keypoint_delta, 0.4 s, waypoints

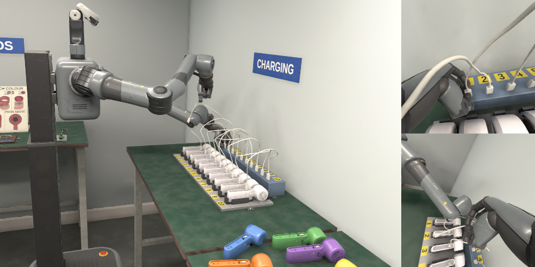R 17 311 1768, -9 100 -1, 21 3 98, 0, tips 18 39 108, 24 50 109, 6 45 64, -14 43 56. L 155 558 1867, 23 89 -39, -84 -2 -54, 0, tips 17 -34 107, 24 -52 109, 6 -45 63, -14 -43 56. Base. Camera 627, 1 25 97, 100 -5 0

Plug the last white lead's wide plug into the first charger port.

R503501501498501495499501504t502516490i499485488m500500500r500500500 L500504499494500498502501503t504484492i499516488m500500500r500500500
